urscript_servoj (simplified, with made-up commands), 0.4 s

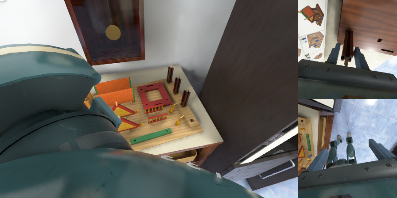R joints 125 44 -98 110 -60 97 -114, 382 -166 455, 0 0 -100, 0 -100 0, 110. L joints 96 128 -128 50 -86 59 -99, -157 775 116, -23 11 -97, -41 -91 0, 38. Torso joints 464. Base. Head 49 49. Camera 81 59 629, 44 50 -75, 75 -66 0
right: servoj([2.1872, 0.7652, -1.7080, 1.9121, -1.0555, 1.7001, -1.9919])
right: rq_move(0)
left: servoj([1.6702, 2.2343, -2.2364, 0.8651, -1.4972, 1.0327, -1.7242])
left: rq_move(168)
set_torso([0.464])
set_base([0.000, 0.000, 0.0000])
set_head([0.8508, 0.8484])

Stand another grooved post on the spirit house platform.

left: servoj([1.5155, 2.2840, -2.0700, 1.0160, -1.5093, 1.1000, -1.6577])
set_base([0.000, 0.000, 0.0001])
